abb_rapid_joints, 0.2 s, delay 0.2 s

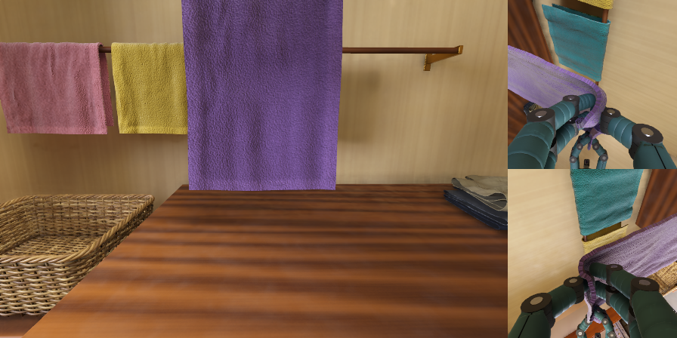R joints 127 87 -65 114 -89 44 47, 569 -109 1235, 71 61 -37, -46 0 -89, 0, tips 0 -7 146, 12 5 147, -12 4 147. L joints 110 77 -41 113 -97 56 49, 566 84 1238, 69 -62 -36, 46 0 89, 0, tips 0 6 146, 12 -5 147, -12 -5 148. Torso joints 396. Base. Head 0 12. Camera 190 0 975, 98 0 -21, 0 -100 0
T_ROB_R: MoveAbsJ [126.6,86.7,-65.0,113.8,-89.2,44.1,47.4], vmax, fine, tool0;
T_ROB_R: g_MoveTo 0.0;
T_ROB_R: Set_thumb [0.0,-6.6,145.8];
T_ROB_R: Set_index [11.5,4.9,146.8];
T_ROB_R: Set_middle [-11.5,4.2,146.9];
T_ROB_L: MoveAbsJ [110.0,76.6,-40.8,113.2,-97.3,56.3,49.4], vmax, fine, tool0;
T_ROB_L: g_MoveTo 0.0;
T_ROB_L: Set_thumb [0.0,6.3,146.1];
T_ROB_L: Set_index [11.5,-4.6,147.2];
T_ROB_L: Set_middle [-11.5,-5.2,147.9];
Set_torso [395.5];
Set_base [0.0,0.0,0.0];
Set_head [0.1,12.0];

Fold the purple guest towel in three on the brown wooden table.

T_ROB_R: MoveAbsJ [125.8,86.9,-65.2,114.6,-90.0,43.5,48.0], vmax, fine, tool0;
T_ROB_R: g_MoveTo 0.1;
T_ROB_R: Set_thumb [0.0,19.1,130.3];
T_ROB_R: Set_index [11.5,-15.1,135.9];
T_ROB_R: Set_middle [-11.5,-15.7,135.5];
T_ROB_L: MoveAbsJ [109.1,76.8,-40.5,113.9,-97.4,56.1,49.7], vmax, fine, tool0;
T_ROB_L: Set_thumb [0.0,-21.1,129.0];
T_ROB_L: Set_index [11.5,17.3,134.8];
T_ROB_L: Set_middle [-11.5,18.7,134.6];
